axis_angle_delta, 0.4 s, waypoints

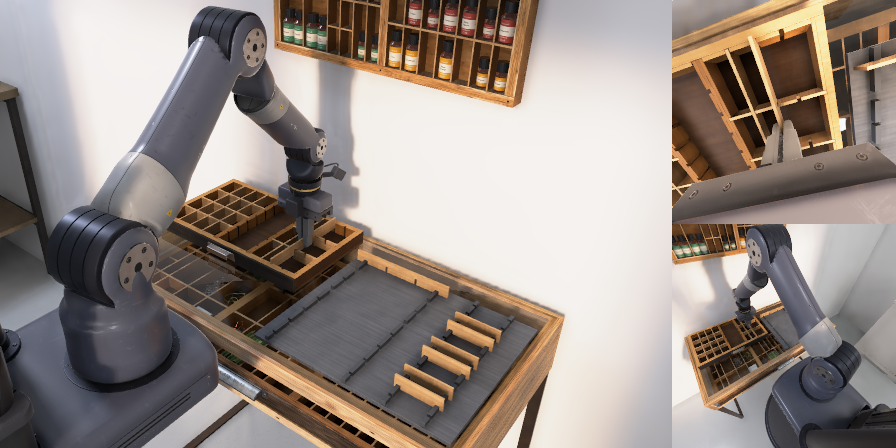R 577 75 38, 0 0 -100, -1 -100 0, 3. Base. Camera -343 -670 780, 70 50 -51, 60 -80 3

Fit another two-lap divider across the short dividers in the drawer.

position: 0.0 0.0 -0.5; gripper: 0.0
base: 0.0 0.0 0.0
